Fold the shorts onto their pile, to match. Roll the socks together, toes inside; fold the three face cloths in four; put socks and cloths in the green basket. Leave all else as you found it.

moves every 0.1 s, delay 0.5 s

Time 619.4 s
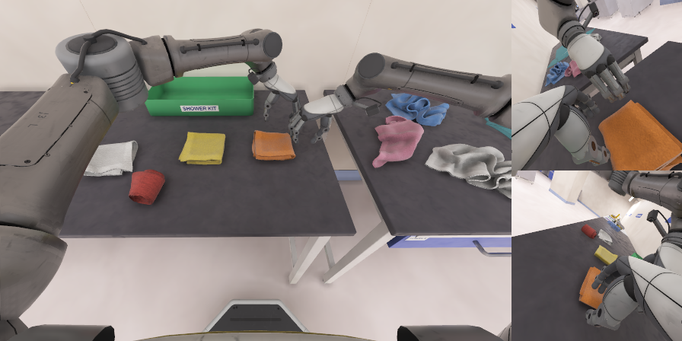C549 R538604367487599499401487500040t514523634i525579635m506579635r489580631e625547304 L516600388492600501400492500071t511493634i525405636m506405636r488405631e431539330 E500549

L453495478499499499500e456499480
L454495476499499499500e458498478
L455496473499499499500e459497475
L455495472499500498500e460496472
L455496471
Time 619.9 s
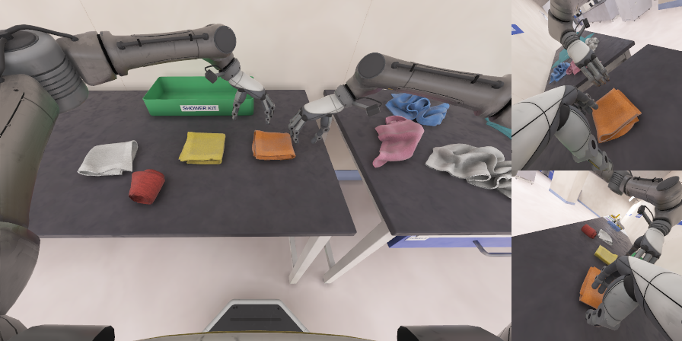C549 R538604367487599499401487500040t514523634i525579635m506579635r489580631e625547304 L492596383495600501400495499094t510504634i525394636m506394636r488393631e407536324 E500549

L456497470499499499500
L458497470499499499500
L458498470499499499500
L459499471e472496465
L460500471499499499500e475495465
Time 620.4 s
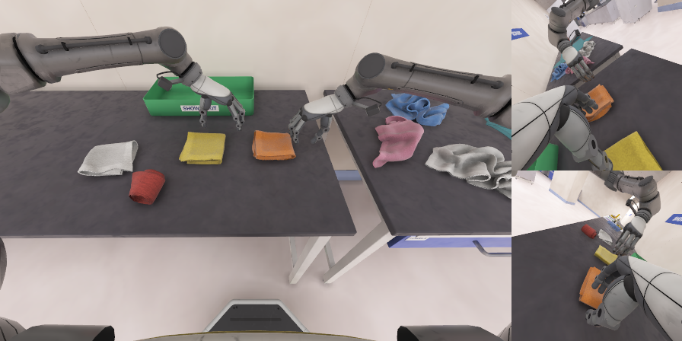C549 R538604367487599499401487500040t514523634i525579635m506579635r489580631e625547304 L469594371498600501400498497094t510504634i525394636m506394636r488393631e383534311 E500549

L461502471
L462505470499499500500
L462508469
L464510468500499500500
L467510469500499500500
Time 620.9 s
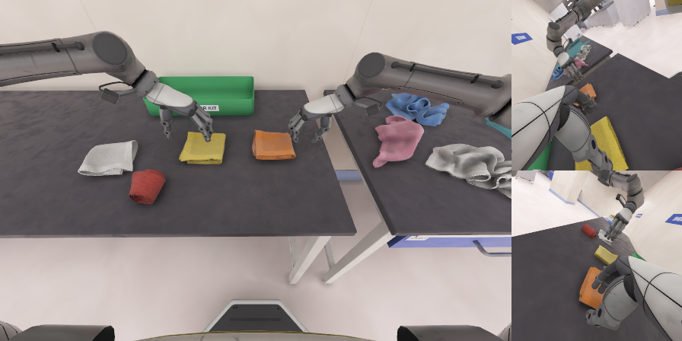C549 R538604367487599499401487500040t514523634i525579635m506579635r489580631e625547304 L447593356500600500400500496094t510504634i525394636m506394636r488393631e365532292 E500549

L472510472499499501500
L478508477499499501500
L484506483
L492502491
hold
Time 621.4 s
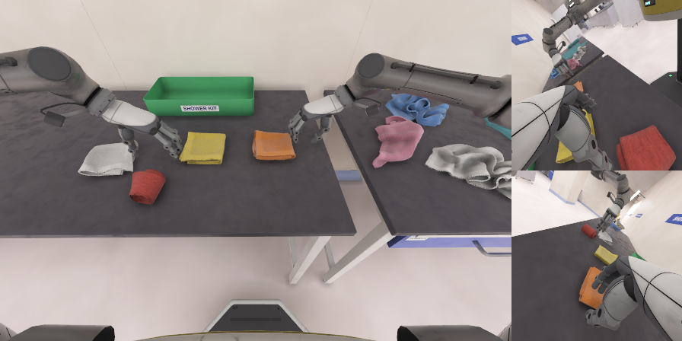C549 R538604367487599499401487500040t514523634i525579635m506579635r489580631e625547304 L429596342501600500400501494094t510504634i525394636m506394636r488393631e353531270 E500549

hold
hold
hold
hold
L501500499
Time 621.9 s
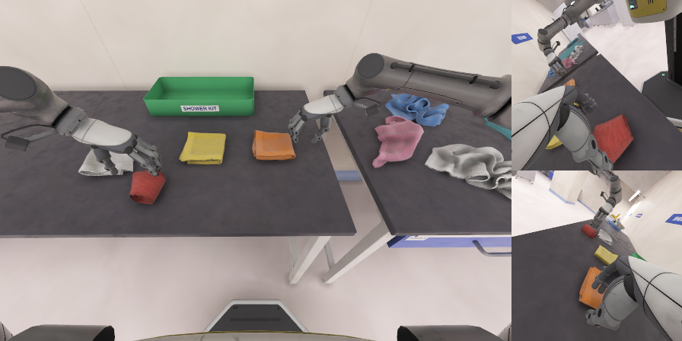C549 R538604367487599499401487500040t514523634i525579635m506579635r489580631e625547305 L417601330500600500400500493094t510504634i525394636m506394636r488393631e350529258 E500549

L502500500
hold
hold
hold
L501506499t500503500i500497500m500497500r500497500
L501515499t499504500i500496500m500496500r500495500
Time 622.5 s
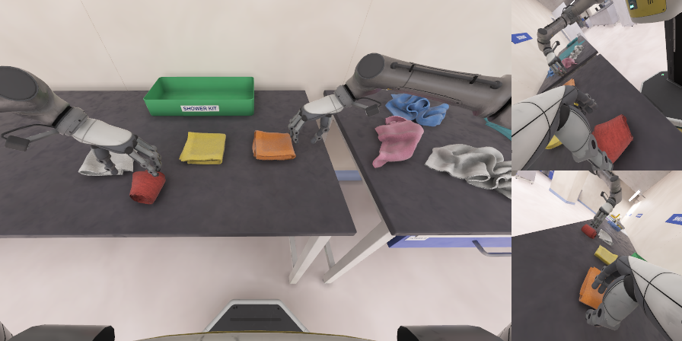C549 R538604367487599499401487500040t514523634i525579635m506579635r489580631e625547304 L417601330500600500400500493094t510504634i525394636m506394636r488393631e350529258 E500549

L501524499r500496500
L500529499
L500529499e501506509
L501525498e501505508
L501519499
L501514499
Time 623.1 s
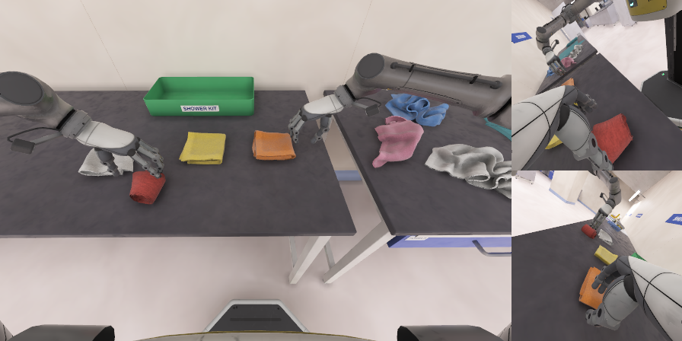C549 R538604367487599499401487500040t514523634i525579635m506579635r489580631e625547304 L417604330500600500400500493100t509507634i525390636m506391636r488391631e350530259 E500549

L500507499
hold
hold
hold
L501499499501500500500t501497500i500500499m500503500r500503500
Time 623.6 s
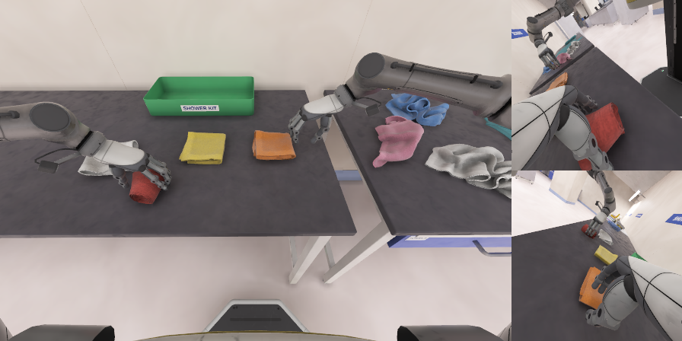C549 R538604367487599499401487500040t514523634i525579635m506579635r489580631e625547304 L418618330500600500400500493101t509508634i525391636m506390636r488389631e350534263 E500549

L502501499t501493500i500503499m500506499r500507500
Lt502491500i500506499m500509500r500510500
L502501499t502490500i500506499m500510500r500511500
Lt502490500i500507499m500511500r500511500
L501500499t502489500i500508500m500511500r500511500
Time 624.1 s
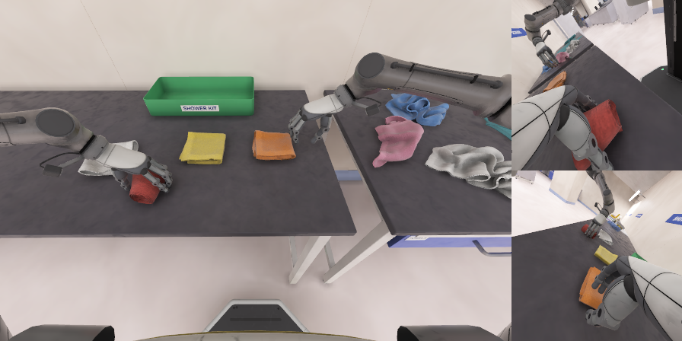C549 R538604367487599499401487500040t514523634i525579635m506579635r489580631e625547304 L417620330500600500400500493101t509508634i525391636m506390636r488389631e350534263 E500549

Lt502489500i500510500m500511500r500511500
Lt502489500i500511500m500511500r500511500
Lt502490500i500511500m500512500r500511500
Lt501491500i500511500m500511500r500510500
Lt501493500i500511500m500505500r500505500
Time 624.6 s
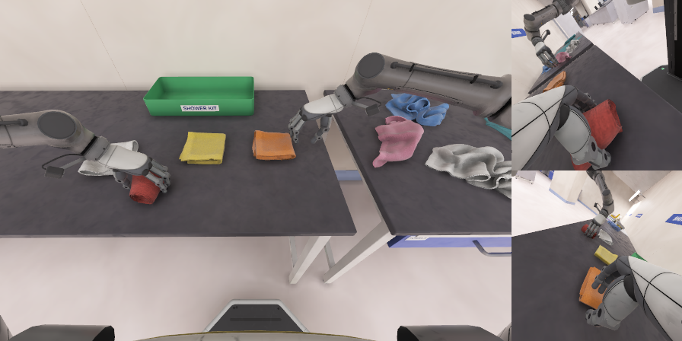C549 R538604367487599499401487500040t514523634i525579635m506579635r489580631e625547304 L418620330500600500400500493075t511494634i525401635m506404635r488404631e350535263 E500549

Lt500498500i500505500m500504500r500504500
Lt500498500i500504500
Lr500503500
Lt500494499i500504499m500502499r500505500
Lt501489498i500507499m500504499r500505500
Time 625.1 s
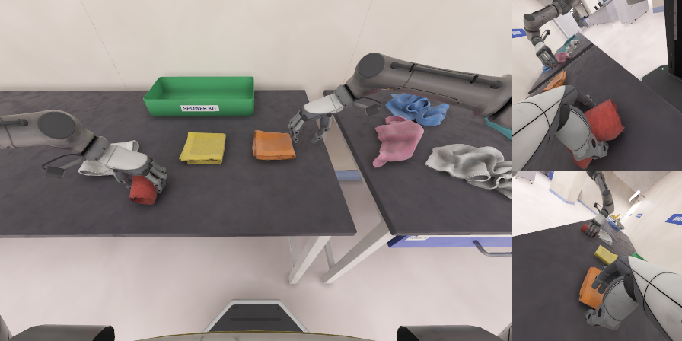C549 R538604367487599499401487500040t514523634i525579635m506579635r489580631e625547304 L418620330500600500400500493046t514480634i525416635m506419635r488419631e350535263 E500549

Lt501488498m500504499r500505500
Lt500491498i500505499m500504499
Lt500496500m500503500r500503500
Lt499500500i500502500r500503500
Lt499502501
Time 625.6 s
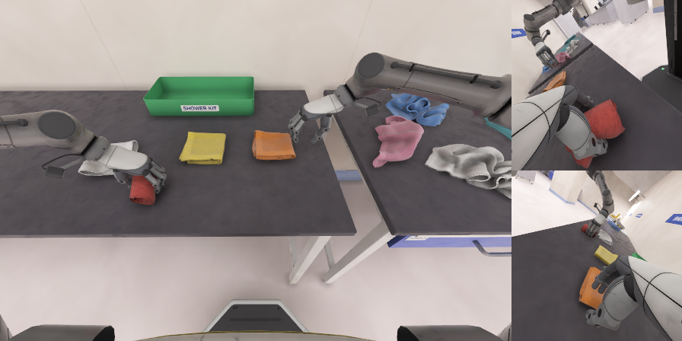C549 R538604367487599499401487500040t514523634i525579635m506579635r489580631e625547304 L418620330500600501400500493036t514476634i525424635m506423635r488425631e350535263 E500549

Lr500503500
Li500501500
hold
Lt499500500
hold
Lt500501500
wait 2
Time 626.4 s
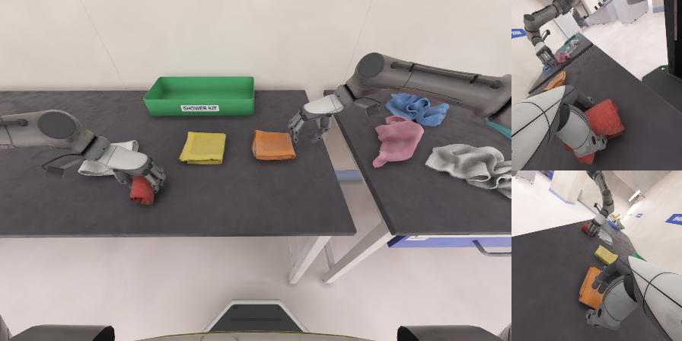C549 R538604367487599499401487500040t514523634i525579635m506579635r489580631e625547304 L418620330500600501400500493026t515471634i525429635m506428635r488432632e350535263 E500549

L500499500500500501500t500496499i500502500m500502500
Lt500495499
Lt500495499
Lt500496500i500502500r500501500
Lm500501500
Lt500497500r500502500
Lt500496499i499503499m500502500
Lt500496499m500503500r500502500
Lt500496499
hold
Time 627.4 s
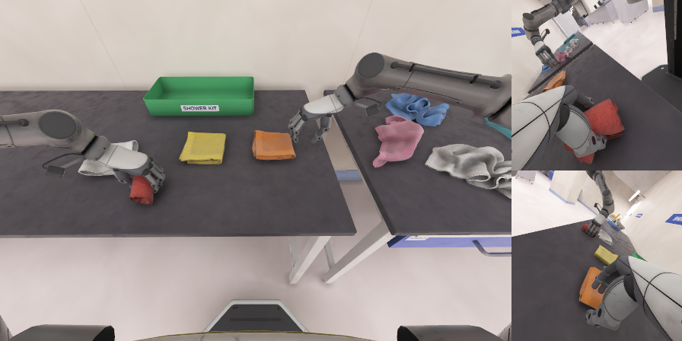C549 R538604367487599499401487500040t514523634i525579635m506579635r489580631e625547304 L418620330499600500400499493024t515470634i525430635m506429635r488433632e350535264 E500549

Li500503500r500501499
hold
Lt500496500r500501500
Lr500502500
Li500503499m500502499
Lt500495499
Lt500495499r500502500
Lt500495499i500503500m500502500
Lt500495499
L500499499t500495499
L500496499t500496499r500502500
L500491499
L501487500t500497500
L501485500t500498500i500501500
L500484500499500500500
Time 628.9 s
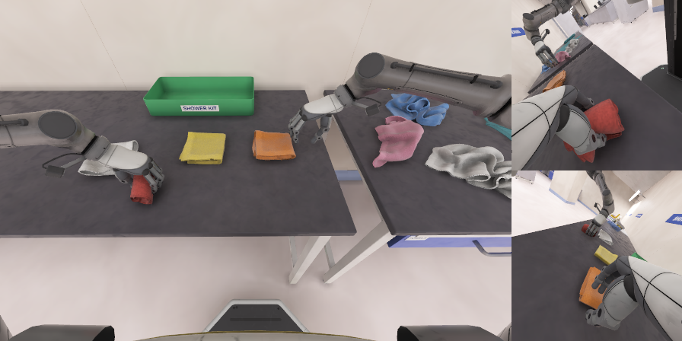C549 R538604367487599499401487500040t514523634i525579635m506579635r489580631e625547304 L418620330499600500400499493019t516468634i525432636m506433635r488437632e350535264 E500549

L500483500
L500484500r500502499
L501486500
L501490499
L501493499
